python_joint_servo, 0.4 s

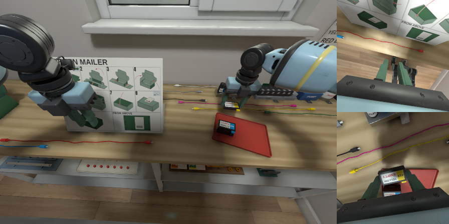R joints 130 37 -102 75 97 -84 43, 622 -266 80, 0 -1 -100, -10 -99 1, 67. L joints 144 57 -96 123 106 -93 68, 426 246 176, 1 -1 -100, 3 -100 1, 26. Torso joints 314. Base. Camera 222 3 453, 67 3 -74, 4 -100 0
right.servo_j([2.270, 0.643, -1.778, 1.317, 1.694, -1.471, 0.759])
right.gripper.move(0.067)
left.servo_j([2.512, 0.997, -1.678, 2.146, 1.842, -1.620, 1.181])
left.gripper.move(0.026)
torso.move(0.314)
base.move(0.000, 0.000, 0.000)

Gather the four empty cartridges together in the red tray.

right.servo_j([2.277, 0.764, -1.786, 1.714, 1.648, -1.448, 1.219])
right.gripper.move(0.059)
left.servo_j([2.498, 0.997, -1.687, 2.147, 1.829, -1.609, 1.180])
torso.move(0.320)
